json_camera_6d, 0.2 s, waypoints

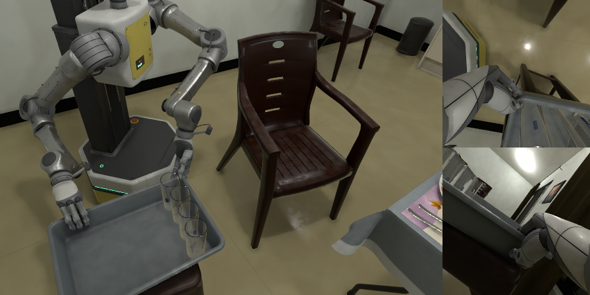R -435 240 899, 28 95 14, 44 0 -90, 0, tips 16 37 133, 26 52 133, 6 53 132, -11 53 131. L -148 108 1026, -23 92 -32, 3 -32 -95, 2, tips 17 -41 134, 28 -60 137, 3 -58 135, -11 -53 131. Camera 1337, 7 -74 -67
{"right": {"position": [-0.435, 0.240, 0.899], "rotation": [0.853, -0.311, 0.418, 0.440, -0.001, -0.898], "gripper": 0.000, "thumb": [0.016, 0.037, 0.133], "index": [0.026, 0.052, 0.133], "middle": [0.006, 0.053, 0.132], "ring": [-0.011, 0.053, 0.131]}, "left": {"position": [-0.148, 0.108, 1.026], "rotation": [0.973, 0.227, -0.051, 0.025, -0.322, -0.946], "gripper": 0.002, "thumb": [0.017, -0.041, 0.134], "index": [0.028, -0.060, 0.137], "middle": [0.003, -0.058, 0.135], "ring": [-0.011, -0.053, 0.131]}}

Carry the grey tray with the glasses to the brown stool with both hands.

{"right": {"position": [-0.434, 0.240, 0.898], "rotation": [0.853, -0.309, 0.420, 0.449, 0.026, -0.893], "gripper": 0.000, "thumb": [0.020, 0.076, 0.112], "index": [0.021, 0.039, 0.127], "middle": [0.005, 0.046, 0.128], "ring": [-0.011, 0.046, 0.127]}, "left": {"position": [-0.148, 0.107, 1.026], "rotation": [0.972, 0.229, -0.045, 0.036, -0.338, -0.941], "gripper": 0.000, "thumb": [0.021, -0.080, 0.113], "index": [0.020, -0.034, 0.124], "middle": [0.005, -0.044, 0.128], "ring": [-0.011, -0.045, 0.127]}}
